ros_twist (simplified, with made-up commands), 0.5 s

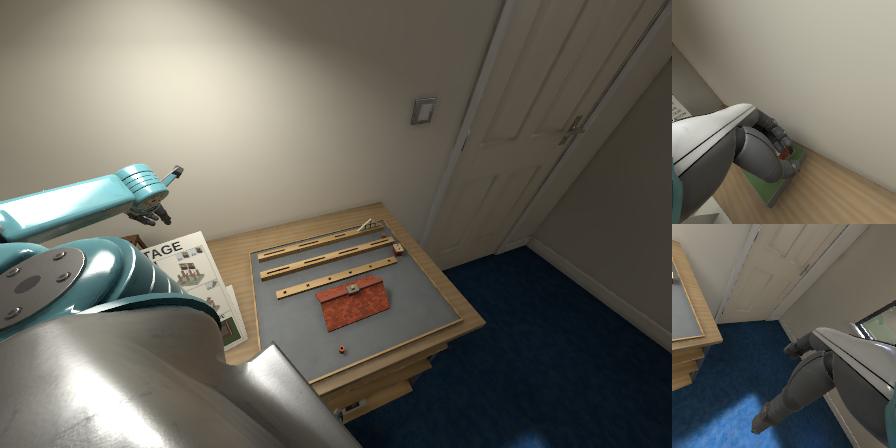R 429 -200 308, 0 0 -100, 100 0 0, 96, tips 15 -12 123, 21 106 124, 4 106 125. L 130 751 202, 24 26 -94, 57 -82 -8, 24, tips 15 -28 124, 21 -66 125, 4 -66 125. Base. Head 43 41. Camera 108 57 618, 55 51 -66, 68 -73 0

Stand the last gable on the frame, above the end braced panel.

right_twist: {linear: {x: 0.000, y: 0.000, z: 0.000}, angular: {x: 0.00, y: 0.00, z: 0.00}}
right_gripper: {position: 0.096}
right_thumb: {thumb_x: 0.000, thumb_y: 0.000, thumb_z: 0.000}
right_index: {index_x: 0.000, index_y: 0.000, index_z: 0.000}
right_middle: {middle_x: 0.000, middle_y: 0.000, middle_z: 0.000}
left_twist: {linear: {x: 0.207, y: -0.127, z: -0.021}, angular: {x: -0.02, y: -0.01, z: -0.41}}
left_gripper: {position: 0.024}
left_thumb: {thumb_x: 0.000, thumb_y: 0.000, thumb_z: 0.000}
left_index: {index_x: 0.000, index_y: 0.000, index_z: 0.000}
left_middle: {middle_x: 0.000, middle_y: 0.000, middle_z: 0.000}
cmd_vel: {linear: {x: 0.000, y: 0.000}, angular: {z: 0.000}}
head: {pan: 0.00, tilt: 0.00}
